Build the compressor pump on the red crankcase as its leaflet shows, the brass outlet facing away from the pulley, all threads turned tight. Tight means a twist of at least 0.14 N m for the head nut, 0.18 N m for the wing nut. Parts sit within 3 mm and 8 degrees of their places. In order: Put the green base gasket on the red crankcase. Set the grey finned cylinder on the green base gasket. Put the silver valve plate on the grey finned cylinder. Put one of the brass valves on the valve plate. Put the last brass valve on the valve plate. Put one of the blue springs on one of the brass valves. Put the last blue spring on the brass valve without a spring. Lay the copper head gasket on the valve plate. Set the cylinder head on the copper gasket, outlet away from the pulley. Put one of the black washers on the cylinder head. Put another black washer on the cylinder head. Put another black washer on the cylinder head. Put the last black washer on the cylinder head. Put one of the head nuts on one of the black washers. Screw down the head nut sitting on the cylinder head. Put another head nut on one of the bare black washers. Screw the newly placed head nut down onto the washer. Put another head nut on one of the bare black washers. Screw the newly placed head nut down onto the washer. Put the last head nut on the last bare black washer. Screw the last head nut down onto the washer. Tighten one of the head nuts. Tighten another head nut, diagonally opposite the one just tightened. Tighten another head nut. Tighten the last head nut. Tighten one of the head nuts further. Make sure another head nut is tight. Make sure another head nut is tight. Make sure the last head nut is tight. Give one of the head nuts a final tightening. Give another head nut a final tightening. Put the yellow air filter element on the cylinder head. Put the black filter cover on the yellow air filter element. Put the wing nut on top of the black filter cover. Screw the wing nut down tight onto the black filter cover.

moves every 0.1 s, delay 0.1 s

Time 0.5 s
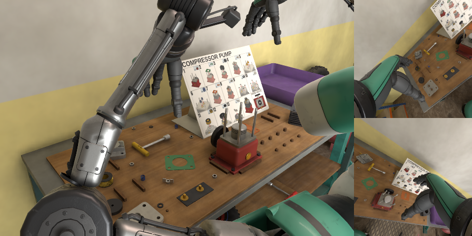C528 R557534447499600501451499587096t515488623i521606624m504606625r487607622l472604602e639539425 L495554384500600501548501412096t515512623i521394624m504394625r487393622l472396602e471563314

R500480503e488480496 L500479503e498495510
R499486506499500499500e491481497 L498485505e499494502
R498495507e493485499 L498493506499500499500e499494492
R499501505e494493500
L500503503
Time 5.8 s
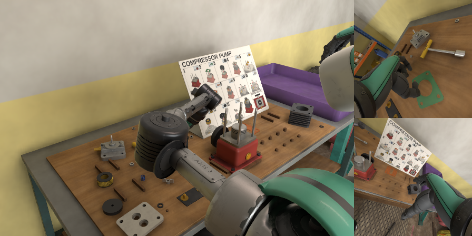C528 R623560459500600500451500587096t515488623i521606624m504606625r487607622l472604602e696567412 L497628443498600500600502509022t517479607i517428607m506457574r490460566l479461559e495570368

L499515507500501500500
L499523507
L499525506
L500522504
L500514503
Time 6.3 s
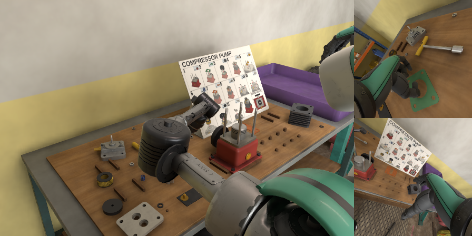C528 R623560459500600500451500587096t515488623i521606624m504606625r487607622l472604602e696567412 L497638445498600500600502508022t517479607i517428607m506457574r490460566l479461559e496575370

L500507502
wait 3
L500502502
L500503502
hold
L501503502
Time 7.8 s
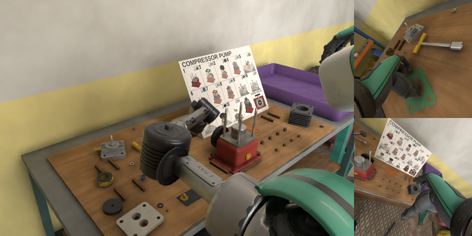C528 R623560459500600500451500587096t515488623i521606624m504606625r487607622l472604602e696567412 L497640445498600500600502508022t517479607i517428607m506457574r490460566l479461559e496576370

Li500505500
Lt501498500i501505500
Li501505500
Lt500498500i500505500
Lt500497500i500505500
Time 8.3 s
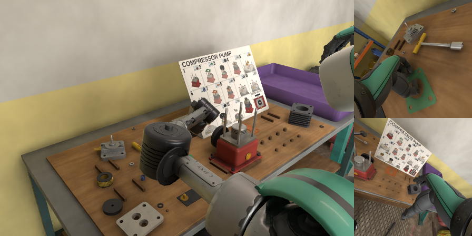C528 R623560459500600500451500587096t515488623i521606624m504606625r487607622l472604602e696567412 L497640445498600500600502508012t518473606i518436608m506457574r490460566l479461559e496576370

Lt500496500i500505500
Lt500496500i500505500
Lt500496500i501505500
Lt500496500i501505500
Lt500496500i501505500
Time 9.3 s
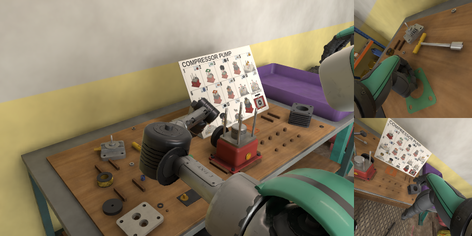C528 R623560459500600500451500587096t515488623i521606624m504606625r487607622l472604602e696567412 L497640445498600500600502508000t517462607i519449608m506457574r490460566l479461559e496577370

Lt500495500
L500503501t500499499i500501499
Lt501498498i501503498m500500498r500500498l500500499
Lm500500497r500500497l500500497
Lm500500497r500500497
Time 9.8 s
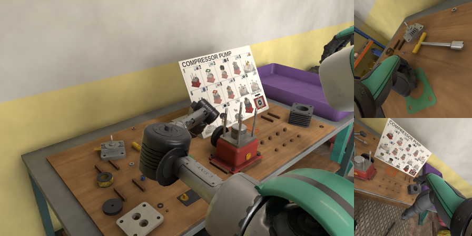C528 R623560459500600500451500587096t515488623i521606624m504606625r487607622l472604602e696567412 L497641445498600500600502508000t518460606i520449608m506457572r490460565l479460558e496577370

Lt500498499m500500497r500500497l500500498
Ll500500498
Lt500503500i500497499m500500499r500499500l501500500
Lt499511501i498486500m500500502r500500502l500500502
Lt499515500i498481500m500500505r500499503l500501503
Lt499514500i497483500r500500502
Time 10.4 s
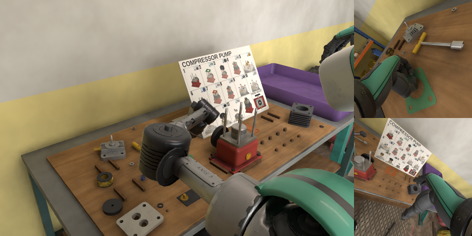C528 R623560459500600500451500587096t515488623i521606624m504606625r487607622l472604602e696567412 L497641445498600500600502508008t517470607i518436608m506457572r490460564l479461558e496577370

Lt500509500r500500502l500500502
Li499497500
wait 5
L501501502
L501497502
L501491502
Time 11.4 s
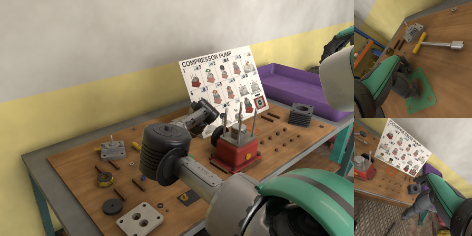C528 R623560459500600500451500587096t515488623i521606624m504606625r487607622l472604602e696567412 L497641445498600500600502508021t517479607i517428608m506457574r490460566l478461560e496577370

L500484502
L500480502
L501482502
L501487502
L501493502
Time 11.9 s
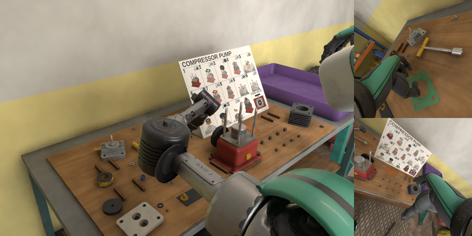C528 R623560459500600500451500587096t515488623i521606624m504606625r487607622l472604602e696567412 L497632445498600500600502508021t517479607i517428608m506457574r490460566l478461560e496573369

hold
hold
L500502502
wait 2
L500495502
L501490502
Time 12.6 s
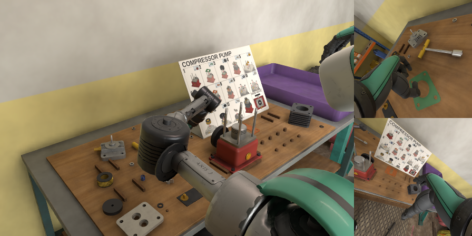C528 R623560459500600500451500587096t515488623i521606624m504606625r487607622l472604602e696567412 L497630445498600500600502508021t517479607i517428608m506457574r490460566l478461560e496572369

L502492500
L502500498499499500500
L501503498
hold
L500501502500500500500
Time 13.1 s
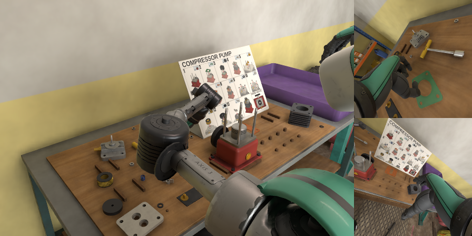C528 R623560459500600500451500587096t515488623i521606624m504606625r487607622l472604602e696567412 L497628444498600499600502508021t517479607i517428608m506457574r490460566l478461560e495572369

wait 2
L499508504
L498515505500501500500e495502496
L499523505
L499525504
L499522502
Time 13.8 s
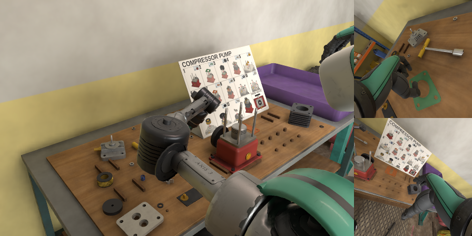C528 R623560459500600500451500587096t515488623i521606624m504606625r487607622l472604602e696567412 L497634445499600500600502508021t517479607i517428608m506457574r490460566l478461560e496575370

L499514502501500500500
L500508502
hold
hold
hold
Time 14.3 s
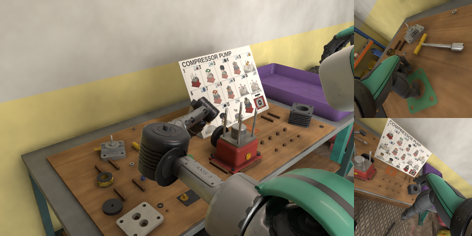C528 R623560459500600500451500587096t515488623i521606624m504606625r487607622l472604602e696567412 L497639445499600500600501508021t517479607i517428608m506457574r490460566l478461560e496576369

hold
hold
L500502502
L500503502
hold
L501503502
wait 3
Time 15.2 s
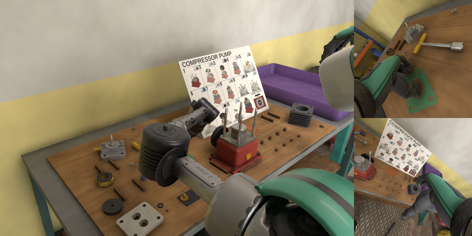C528 R623560459500600500451500587096t515488623i521606624m504606625r487607622l472604602e696567412 L497640445499600500600501508021t517479607i517428608m506457574r490460566l478461560e496577369

Lt500495500i500505500
hold
Li500505500
Lt500498500i500505500
Li500505500
Lt501498500i501505500
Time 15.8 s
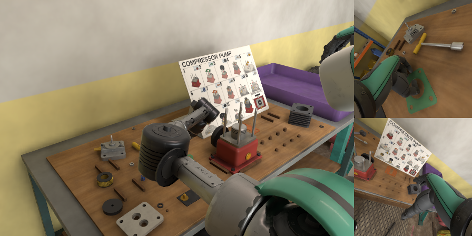C528 R623560459500600500451500587096t515488623i521606624m504606625r487607622l472604602e696567412 L497640445499600500600501508012t517473607i517436608m506457574r490460566l478461560e496577369

Lt501497500i501505500
Lt500496500i500505500
Lt500496500i500505500
Lt500496500i501505500
Lt500496500i501505500
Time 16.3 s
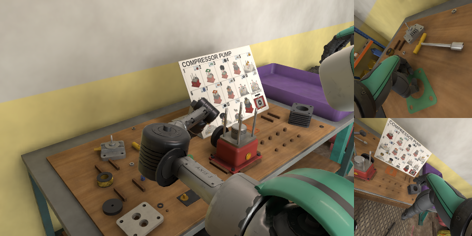C528 R623560459500600500451500587096t515488623i521606624m504606625r487607622l472604602e696567412 L497640445499600500600501508003t518468607i518443608m506457574r490460566l478461560e496577369

Lt500496500i501505500
Lt500497499i500504499
L500502502t500497499
Lt500497500
L500503502t500497500i500501500
Lt500496500
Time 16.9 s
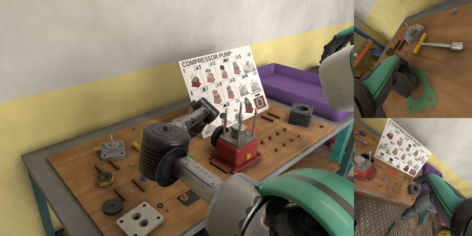C528 R623560459500600500451500587096t515488623i521606624m504606625r487607622l472604602e696567412 L497640445499600500600501508000t518462606i519448608m506457574r490460566l478461560e496577369

L500503502t500495500
Lt500499499
Lt501498498i501504498m500500498r500500498l501500499
Lm500500497r500500497l501500497
Lt500498499m500500497r500500497
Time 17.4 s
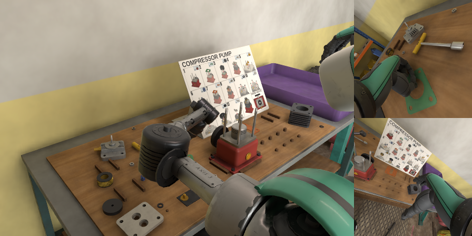C528 R623560459500600500451500587096t515488623i521606624m504606625r487607622l472604602e696567412 L496640445499600500600501508000t518460606i520449608m506457572r490460564l479461558e496577369

Lm500500497r500500497l500500498
Li500502499
Lt500503500i499496500m500500499r500499500
Lt500511501i498486500m500500502r500500502l500500502
Lt499514500i498482500
Lt499514500i498484500m500500502r500500502
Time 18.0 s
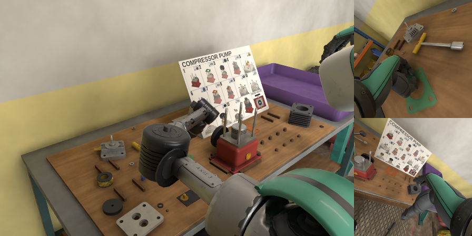C528 R623560459500600500451500587096t515488623i521606624m504606625r487607622l472604602e696567412 L496640445499600500600501508008t517470607i518437608m506457571r490460564l479461558e496577369

Lm500500503r500500502l500500502
Lr500500502
Lt500502500
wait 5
L501497502
L501491502
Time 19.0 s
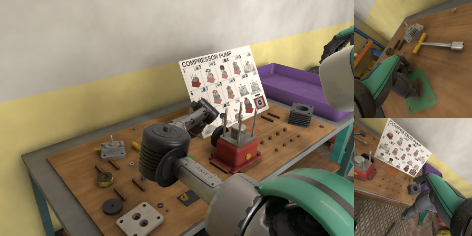C528 R623560459500600500451500587096t515488623i521606624m504606625r487607622l472604602e696567412 L496640445499600500600501508021t517479606i517428608m506457574r490460566l478461560e496577369

L501484502
L500480501
L500482502
L501487502
L501493502
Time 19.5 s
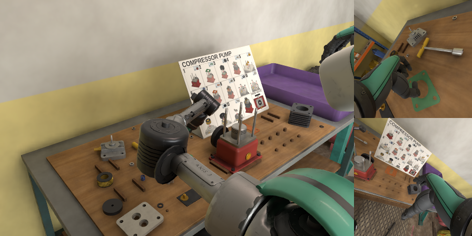C528 R623560459500600500451500587096t515488623i521606624m504606625r487607622l472604602e696567412 L497632445499600501600501508021t517479606i517428608m506457574r490460566l478461560e495573369

hold
hold
hold
L500498502
L500495502
L499496502
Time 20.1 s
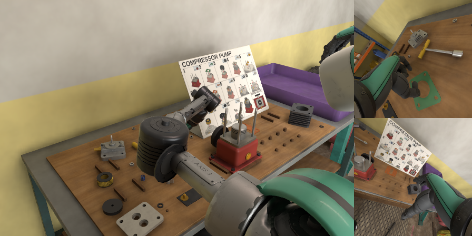C528 R623560459500600500451500587096t515488623i521606624m504606625r487607622l472604602e696567412 L497630445498600500600501508021t517479606i517428608m506457574r490460566l478461560e495572369

L498501501499499500500
L497505500
L497508501
L498507501
hold
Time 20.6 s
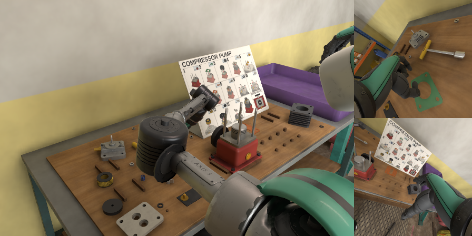C528 R623560459500600500451500587096t515488623i521606624m504606625r487607622l472604602e696567412 L495630445499600500600501508021t517479606i517428608m506457574r490460566l478461560e495573369

L500501502
hold
hold
L501507501
L501514500500501501500
L500522499e493505495
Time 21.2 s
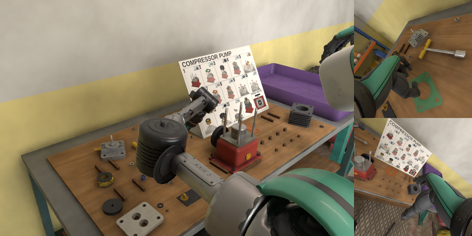C528 R623560459500600500451500587096t515488623i521606624m504606625r487607622l472604602e696567412 L496633444498600500600502508021t517479606i517428608m506457574r490460566l478461560e495574368

L500525500
L500522501
L500515502
hold
hold
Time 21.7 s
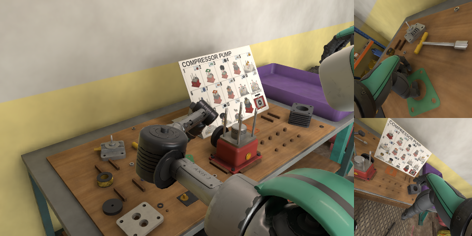C528 R623560459500600500451500587096t515488623i521606624m504606625r487607622l472604602e696567412 L495641444498600500600502508021t517479606i517428608m506457574r490460566l478461560e495577368

hold
L500502502
hold
L500503502
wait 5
Lt501495500i501505500
hold
Li501505500
Li500505500
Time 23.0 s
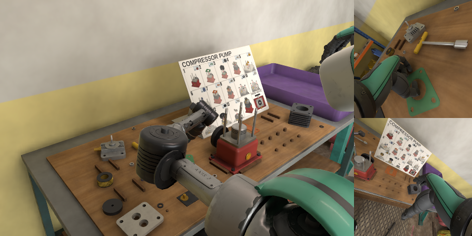C528 R623560459500600500451500587096t515488623i521606624m504606625r487607622l472604602e696567412 L496641444498600500600502507016t517476606i518432608m506457574r490460566l478461560e495578368

Lt500498500i500505500
Lt500497500i500505500
Lt500496500i500505500
Lt501496500i501505500
L500503502t501496500i501505500
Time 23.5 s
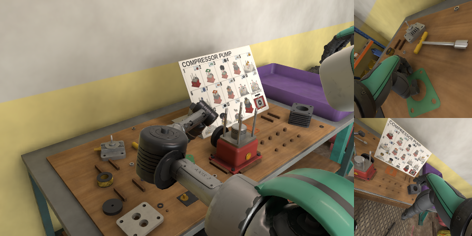C528 R623560459500600500451500587096t515488623i521606624m504606625r487607622l472604602e696567412 L495641444498600500600502508009t517472606i518439608m506457574r490460566l478461560e495577368

Lt500499500i500502499
L501503502t500497498i501504497m500500498r500500498l501500498
L500503502t500495497i501506496m500500497r500500497
Lm500500497l501500497
Lt500496498i501506497m500500497r500500497
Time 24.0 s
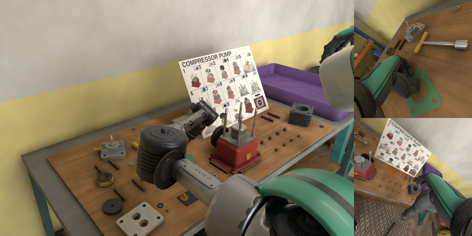C528 R623560459500600500451500587096t515488623i521606624m504606625r487607622l472604602e696567412 L495641444498600500600502507008t518471606i518438608m507457572r490460564l479461558e495578368

Lm500500497r500500497l501500497
hold
Lm500500497r500500497l500500498
Lm500500497l500500498
Lt499497498m500500497r499499497l500500498
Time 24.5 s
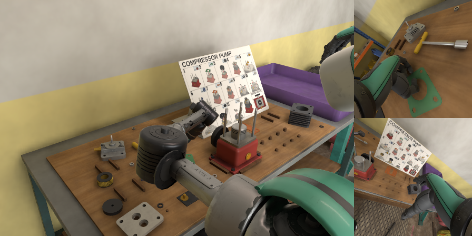C528 R623560459500600500451500587096t515488623i521606624m504606625r487607622l472604602e696567412 L496641444498600500600502507008t518470607i518438608m507457567r491460560l479461554e495577368

L500501502
Lm500499497l500499498
L500500502
L500498502t499499498i501505497r500499499l500499499
L500496502t499501499i500504498m500500501r500498500l500499500
